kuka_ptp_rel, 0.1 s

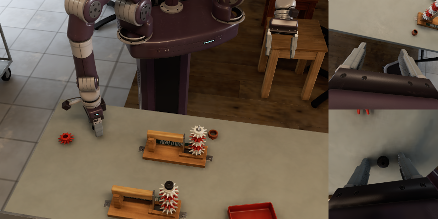R joints 54 25 61 94 -37 0 -113, 212 -400 875, 0 0 -100, -99 -10 0, 66. L joints 59 -18 55 124 -107 -46 -152, 297 284 1099, 60 -33 -73, -47 -88 0, 76. Torso joints 826. Base. Camera 1273 -517 2001, -66 24 -71, 34 94 1

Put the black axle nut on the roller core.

R: PTP_REL {A1 0.00, A2 0.01, A3 0.10, A4 -0.11, A5 0.00, A6 0.01, A7 0.01}
